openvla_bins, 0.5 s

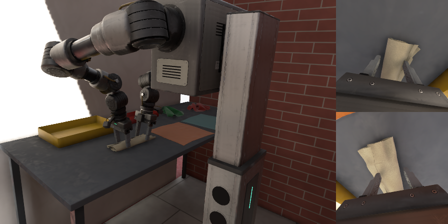R -131 120 1188, -19 97 13, 76 24 -60, 63. L -210 141 1096, 5 91 41, -76 -23 60, 62. Base. Camera 448, 4 -97 -25

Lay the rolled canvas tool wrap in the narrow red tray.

128 137 130 128 128 129 146 127 137 130 128 128 128 145 128 128 128
